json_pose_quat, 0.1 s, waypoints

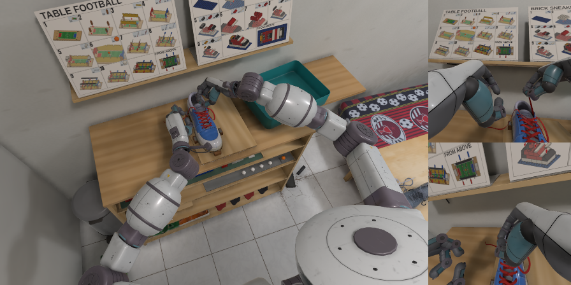R 910 50 963, 3 70 -71, 100 -4 -1, 0, tips 24 49 133, 28 64 135, 9 56 78. L 856 129 966, 70 -45 -55, -71 -36 -61, 1, tips 24 -42 133, 27 -74 135, 8 -54 93. Base. Camera 176 271 1826, 51 -20 -84, -37 -93 0
{"right": {"position": [0.910, 0.050, 0.963], "rotation": [0.265, -0.669, -0.639, -0.272], "gripper": 0.000, "thumb": [0.024, 0.049, 0.133], "index": [0.028, 0.064, 0.135], "middle": [0.009, 0.056, 0.078]}, "left": {"position": [0.856, 0.129, 0.966], "rotation": [0.060, -0.679, 0.563, -0.468], "gripper": 0.001, "thumb": [0.024, -0.042, 0.133], "index": [0.027, -0.074, 0.135], "middle": [0.008, -0.054, 0.093]}, "base": [0.000, 0.000, 0.000]}

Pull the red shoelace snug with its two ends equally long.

{"right": {"position": [0.904, 0.047, 0.988], "rotation": [0.336, -0.608, -0.625, -0.356], "thumb": [0.025, 0.058, 0.129], "index": [0.029, 0.056, 0.131]}, "left": {"position": [0.857, 0.130, 0.965], "rotation": [0.064, -0.677, 0.565, -0.467], "gripper": 0.002, "index": [0.027, -0.075, 0.135]}}
